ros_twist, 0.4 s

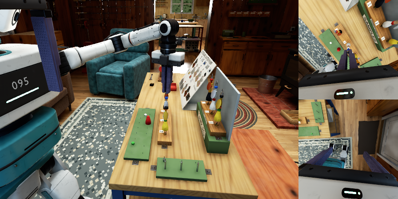R 359 -169 1199, 0 0 -100, 0 -100 0, 128. L 458 413 995, 0 0 -100, 98 -22 0, 8. Base. Camera 606 -350 1318, -26 86 -43, 96 29 0

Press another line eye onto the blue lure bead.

right_twist: {linear: {x: 0.000, y: 0.000, z: 0.000}, angular: {x: 0.00, y: 0.00, z: 0.00}}
right_gripper: {position: 0.128}
left_twist: {linear: {x: 0.004, y: -0.001, z: -0.020}, angular: {x: 0.00, y: 0.00, z: 0.00}}
left_gripper: {position: 0.000}
cmd_vel: {linear: {x: 0.000, y: 0.000}, angular: {z: 0.000}}
